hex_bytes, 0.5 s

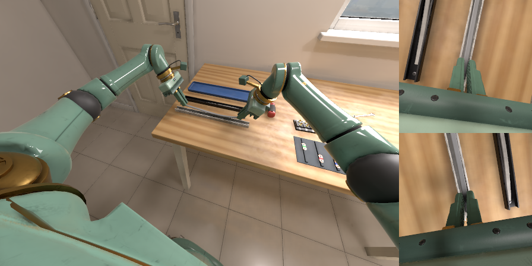R 171 373 415, -30 91 27, 33 -17 93, 6. L -70 371 502, 47 87 -14, -31 2 -95, 7. Camera 1226, 0 76 65, 100 0 0

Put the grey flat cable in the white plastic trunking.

7AE7DB8C579884B8E3FFF78E8098CA82681B7C1FFF
